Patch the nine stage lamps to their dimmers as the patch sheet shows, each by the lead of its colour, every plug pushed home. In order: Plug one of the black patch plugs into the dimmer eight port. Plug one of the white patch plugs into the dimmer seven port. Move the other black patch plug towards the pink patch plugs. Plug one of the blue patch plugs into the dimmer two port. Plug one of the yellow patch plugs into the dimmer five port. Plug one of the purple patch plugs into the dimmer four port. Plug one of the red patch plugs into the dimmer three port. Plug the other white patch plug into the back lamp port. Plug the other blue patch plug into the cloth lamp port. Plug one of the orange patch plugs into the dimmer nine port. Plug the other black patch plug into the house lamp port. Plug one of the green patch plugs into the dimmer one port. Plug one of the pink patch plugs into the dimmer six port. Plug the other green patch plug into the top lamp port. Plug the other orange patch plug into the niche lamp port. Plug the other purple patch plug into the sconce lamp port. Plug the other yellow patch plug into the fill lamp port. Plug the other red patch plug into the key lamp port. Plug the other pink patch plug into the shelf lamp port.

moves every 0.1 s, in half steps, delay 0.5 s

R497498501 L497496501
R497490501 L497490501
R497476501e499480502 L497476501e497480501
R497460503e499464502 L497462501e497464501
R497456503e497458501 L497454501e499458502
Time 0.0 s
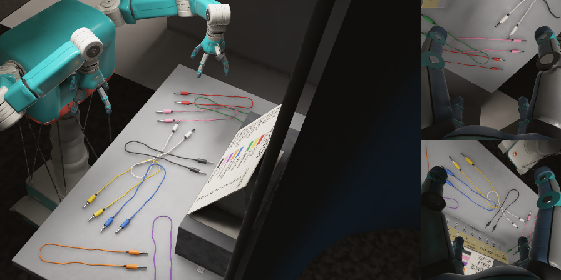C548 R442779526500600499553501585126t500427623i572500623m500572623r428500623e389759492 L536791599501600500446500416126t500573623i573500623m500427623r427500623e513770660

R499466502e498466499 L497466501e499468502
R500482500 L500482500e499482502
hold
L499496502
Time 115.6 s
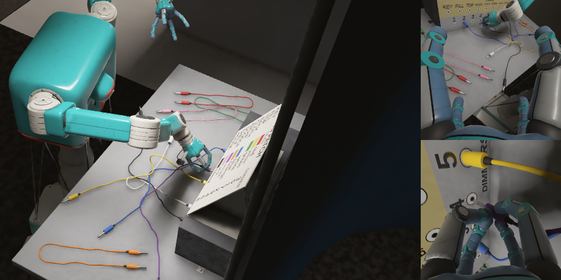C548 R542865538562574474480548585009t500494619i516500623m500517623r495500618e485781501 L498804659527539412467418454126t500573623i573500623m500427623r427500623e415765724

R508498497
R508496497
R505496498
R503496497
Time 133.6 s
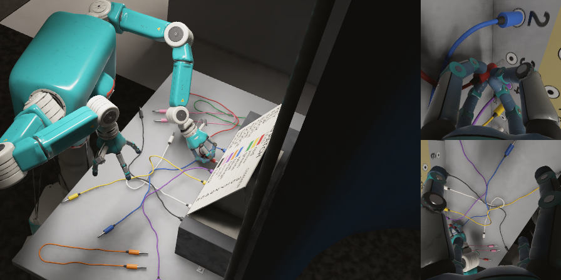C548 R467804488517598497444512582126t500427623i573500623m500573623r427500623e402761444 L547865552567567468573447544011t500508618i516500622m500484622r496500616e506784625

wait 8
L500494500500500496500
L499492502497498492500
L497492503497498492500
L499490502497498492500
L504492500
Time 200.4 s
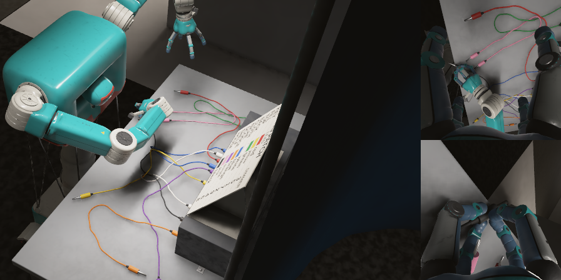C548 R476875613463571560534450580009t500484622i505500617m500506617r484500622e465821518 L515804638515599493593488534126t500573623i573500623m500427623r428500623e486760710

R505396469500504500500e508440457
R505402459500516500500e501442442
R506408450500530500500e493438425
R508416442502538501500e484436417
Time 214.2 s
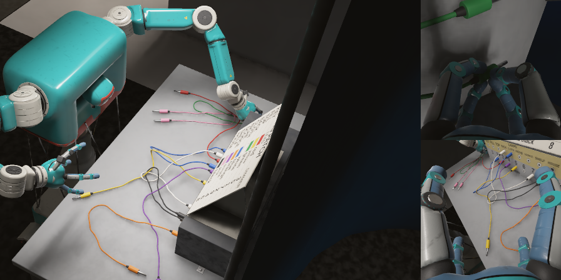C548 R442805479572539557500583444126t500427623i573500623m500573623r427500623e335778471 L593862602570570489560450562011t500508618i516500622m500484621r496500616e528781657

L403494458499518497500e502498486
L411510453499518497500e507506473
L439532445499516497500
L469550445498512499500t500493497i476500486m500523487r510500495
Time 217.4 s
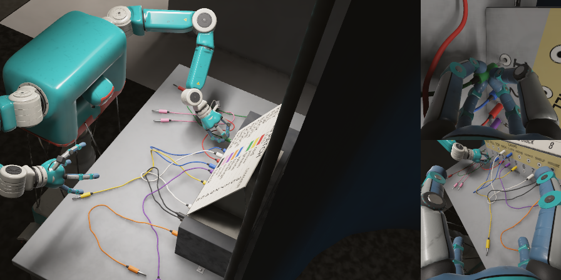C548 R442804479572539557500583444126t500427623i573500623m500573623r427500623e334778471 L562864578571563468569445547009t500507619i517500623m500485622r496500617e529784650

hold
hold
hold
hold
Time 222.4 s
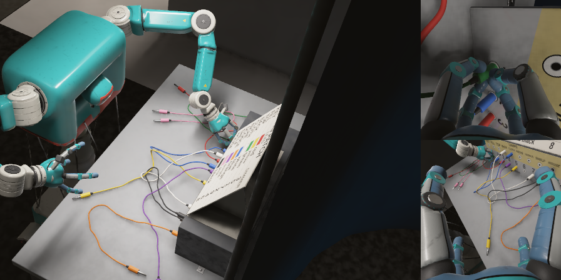C548 R441804479572539557501582443126t500427623i573500623m500573623r427500623e334778471 L569864575570564468570446546007t500506618i517500623m500486621r496500616e529784647

hold
hold
hold
hold
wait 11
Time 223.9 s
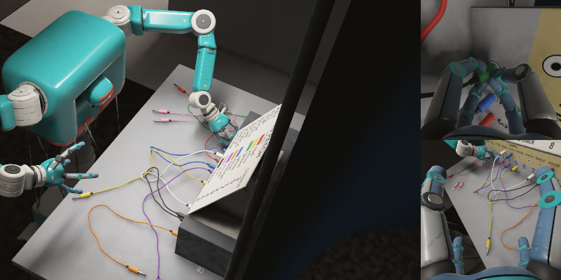C548 R441804479572539557501582443126t500427623i573500623m500573623r427500623e334778471 L569864575570564468570446546007t500506618i517500623m500486621r496500616e529784647

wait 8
L509498500t500491493i469500479m500527482r514500490
L501496503t500501499i482500490m500514492r502500499
L496492505t500514504i501500498m500496500r485500505
L488486508t500519505i509500500m500488502r477500507
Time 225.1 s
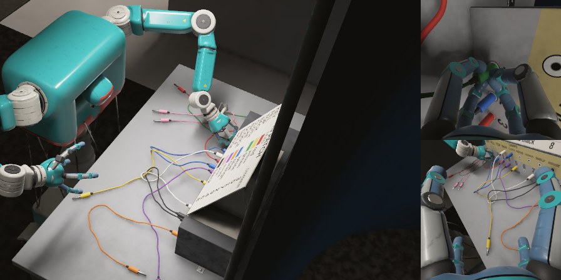C548 R441804479572539557501582443126t500427623i573500623m500573623r427500623e334778471 L569864575570564468570446546007t500506618i517500623m500486621r496500616e529784647

L473474512t500516504i510500500m500487501r479500506
L457460518i510500501m500489501
L451446527498498506500i504500500m500496500
L448438534496498514500
L449438541493494525500i499500500m500502500
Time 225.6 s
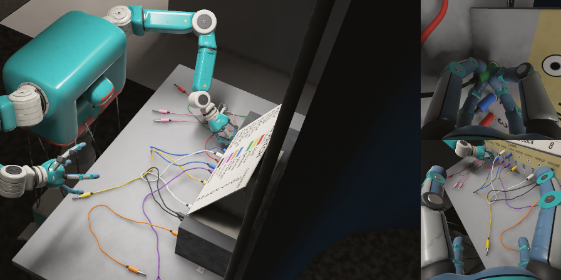C548 R442805479572539557500583444126t500427623i573500623m500573623r427500623e334778471 L568863576571563469569445547024t500518621i520500623m500481622r486500620e529783648

L448446549492490538500e470436565
L448456554492490544500m500501500e463438569
L452464551492490544500
L469476530494492528500
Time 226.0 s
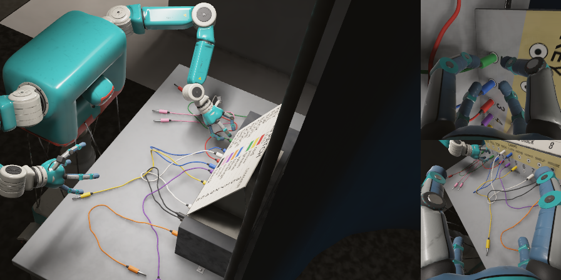C548 R442805479572539557500583444126t500427623i573500623m500573623r427500623e334778471 L560855580569565468570448548042t500526623i528500623m500472623r474500623e527775656

hold
L500498500501500503500
hold
L499496502
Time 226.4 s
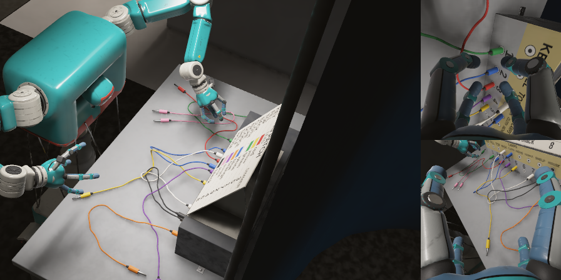C548 R442804479572539557500583444126t500427623i573500623m500573623r427500623e334778471 L549845591552580468578471555040t500527623i527500623m500473623r473500623e520763671

B500500499
B500500490
B499500473
L498498499 B499500455
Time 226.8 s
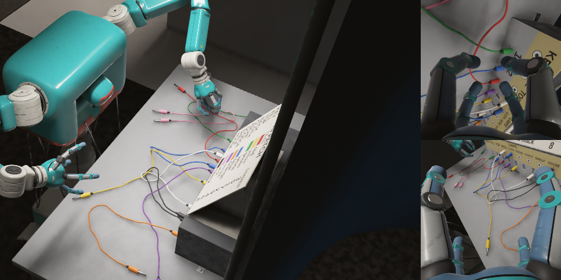C548 R442805479572539557500583444126t500427623i573500623m500573623r427500623e334778471 L546843594545583468579479557040t500527623i527500623m500473623r473500623e519761673

R496496500 L496496498 B499499444
R498498499 B498497440
L501498498 B498497443
B499495454
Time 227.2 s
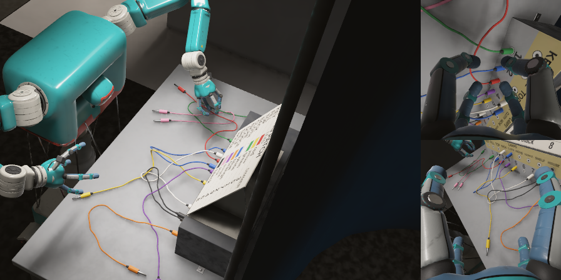C548 R440805479573539556499583444126t500427623i573500623m500573623r427500623e331778474 L546843592544584468580479556040t500527623i527500623m500473623r473500623e522761670

B500493472
L502498501
R502498501
L498496506
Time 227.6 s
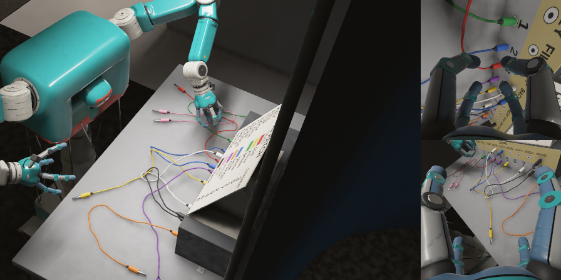C548 R422804477581539544491583444126t500427623i573500623m500573623r427500623e313778490 L545843572539583461588479542040t500527623i527500623m500473623r473500623e534761652

hold
hold
hold
R500496500
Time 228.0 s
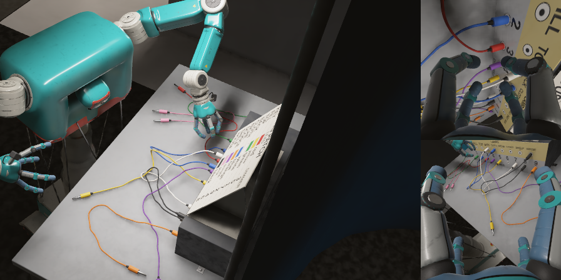C548 R415805477584539538487583445126t500427623i573500623m500573623r427500623e309778495 L544844563536584459591479536040t500527623i527500623m500473623r473500623e537761646

hold
hold
hold
L486488531502494520500 B500500500
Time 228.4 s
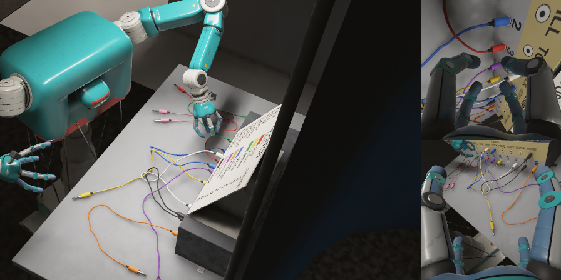C548 R415805477584539538487583445126t500427623i573500623m500573623r427500623e309778495 L543844564536583459591479536040t500527623i527500623m500473623r473500623e536761647

L473478562504486541500
L465472572505484548500
L465480566507484549500
L467486560512484549500
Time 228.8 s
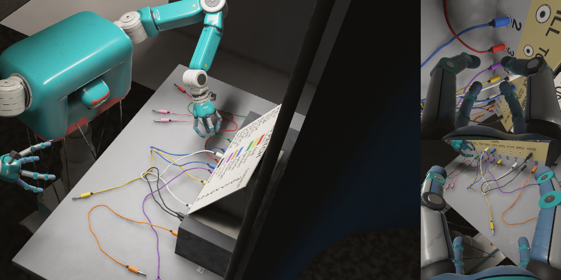C548 R415805477584539538487583445126t500427623i573500623m500573623r427500623e309778495 L543843564536583459591479536040t500527623i527500623m500473623r473500623e536761647

R500498500 L467490562512484549500
L464494563513482549500
L464500563516482548500
L466506559518484549500
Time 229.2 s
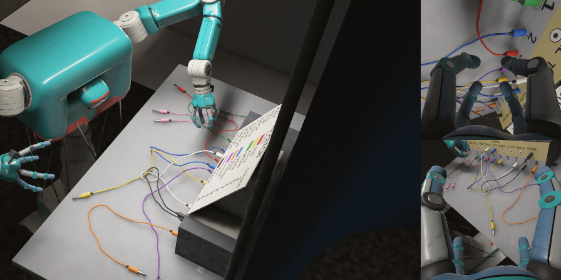C548 R414804478584539538487583445126t500427623i573500623m500573623r427500623e308778495 L536840578511593465588506546040t500527623i527500623m500473623r473500623e532759662

L466512557521484548500e497514516
L466522557521484546500e501512507
L466532553522484544500e507516499
L468546543521486542500
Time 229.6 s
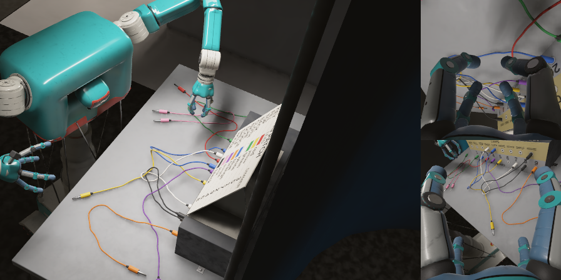C548 R414805478584539538487582445126t500427623i573500623m500573623r427500623e309778495 L530839590485595473577528557040t500527623i527500623m500473623r473500623e529762671

L470556533518490534500
L477556523511494520500e518534484
L484548511e512528492
L489526504e507514494
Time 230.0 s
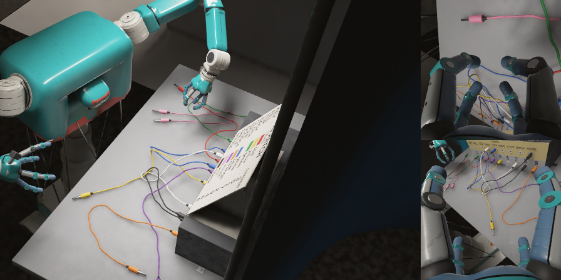C548 R414805477584539538487583445126t500427623i573500623m500573623r427500623e309778495 L522843602455588483557542571040t500527623i527500623m500473623r473500623e529765674

L496506500501500498500e503504499
hold
hold
L467512490500502500500
